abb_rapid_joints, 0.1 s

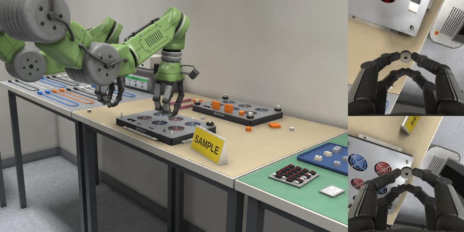R joints -10 -16 57 72 64 -147 -128, 458 -115 102, -2 7 -100, -95 -32 0, 19, tips 18 -16 147, 18 19 146, -18 6 145, -18 -5 145. L joints -2 -6 30 91 111 154 131, 454 203 72, -1 7 -100, -96 -28 -1, 19, tips 19 16 146, 18 -18 146, -18 -6 145, -18 4 145. Torso joints 752. Base. Camera -273 -943 382, 65 71 -26, 74 -67 1
T_ROB_R: MoveAbsJ [-9.8,-16.2,56.8,71.5,63.8,-147.3,-127.8], vmax, fine, tool0;
T_ROB_R: g_MoveTo 19.2;
T_ROB_R: Set_thumb [18.0,-16.0,146.5];
T_ROB_R: Set_index [18.4,19.3,145.9];
T_ROB_R: Set_middle [-18.4,5.7,145.4];
T_ROB_R: Set_ring [-18.4,-5.3,145.1];
T_ROB_L: MoveAbsJ [-1.9,-6.3,30.0,90.7,110.8,153.7,131.2], vmax, fine, tool0;
T_ROB_L: g_MoveTo 18.6;
T_ROB_L: Set_thumb [18.7,16.3,145.9];
T_ROB_L: Set_index [18.4,-18.3,145.9];
T_ROB_L: Set_middle [-18.4,-6.0,145.4];
T_ROB_L: Set_ring [-18.4,4.3,145.5];
Set_torso [751.6];
Set_base [0.0,0.0,0.0];

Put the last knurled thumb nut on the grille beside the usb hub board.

T_ROB_R: MoveAbsJ [-9.7,-16.1,56.7,71.5,63.8,-147.2,-127.8], vmax, fine, tool0;
T_ROB_R: g_MoveTo 4.2;
T_ROB_R: Set_thumb [18.0,-6.1,143.0];
T_ROB_R: Set_index [19.4,5.7,141.4];
T_ROB_R: Set_middle [-18.4,-5.9,140.0];
T_ROB_R: Set_ring [-18.4,6.2,139.7];
T_ROB_L: MoveAbsJ [-7.3,-8.5,41.3,84.4,100.9,164.2,122.8], vmax, fine, tool0;
T_ROB_L: g_MoveTo 3.5;
T_ROB_L: Set_thumb [18.7,-1.2,138.5];
T_ROB_L: Set_index [18.4,7.3,134.8];
T_ROB_L: Set_middle [-18.4,17.0,132.4];
T_ROB_L: Set_ring [-18.4,-19.2,131.5];
Set_base [-0.1,0.0,0.0];
